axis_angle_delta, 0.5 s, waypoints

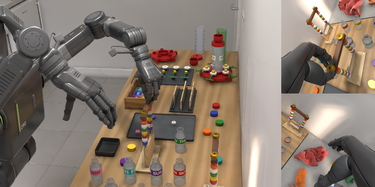R 436 -302 432, 0 0 -100, 100 0 0, 96, tips 15 -12 123, 21 106 124, 4 106 125, -13 107 122, -28 104 102. L 487 169 246, -1 1 -100, -68 73 1, 13, tips 15 -32 124, 24 -60 125, 7 -61 126, -10 -41 57, -22 -41 52. Base. Camera 745 -1080 914, -20 87 -46, 98 20 -5

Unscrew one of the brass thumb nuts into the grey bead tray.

right position: 0.0 -0.1 0.0; rotation: 0.75 0.01 -0.66 0.1
left position: 0.0 0.0 0.1; rotation: 0.00 0.00 1.00 55.3; gripper: 0.0; thumb: 0.2 -1.7 -0.6; index: -0.2 0.8 -0.3; middle: -0.1 1.0 -0.4; ring: 0.0 -0.3 -0.2; little: 0.0 0.0 0.0
base: 0.0 0.0 0.0
